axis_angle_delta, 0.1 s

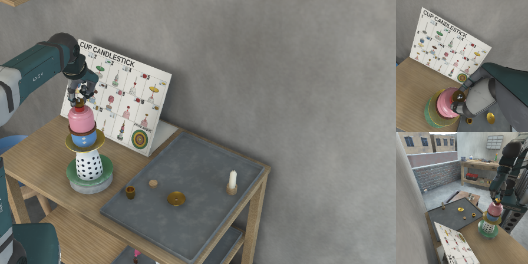R 198 469 320, -32 -1 -95, 67 70 -24, 13, tips 14 27 124, 15 66 125, 7 44 64. Base. Camera 422 -650 1121, 8 76 -64, 100 -9 3

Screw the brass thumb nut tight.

position: 0.1 -0.3 0.0; rotation: 0.42 0.32 -0.85 23.5; gripper: 0.0; thumb: 0.1 0.3 -0.1; index: 0.0 -0.2 0.0; middle: 0.0 0.0 0.0
base: 0.0 0.0 0.0
